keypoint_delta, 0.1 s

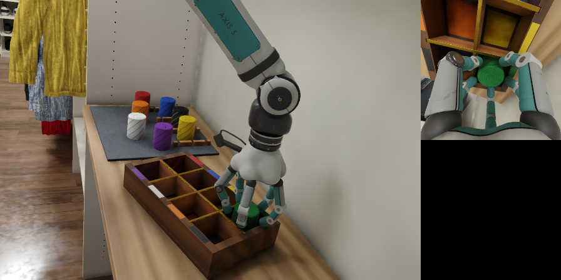R 145 424 607, 0 100 0, 100 0 -3, 61, tips 0 -38 146, 37 -12 146, 22 31 146, -23 31 146, -37 -11 146. Base. Camera 503, 7 42 91, 99 -16 0

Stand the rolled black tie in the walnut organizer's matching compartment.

R499491501497500500506499499t500499500i501499500m500501500r500500500l500500500 B500500500
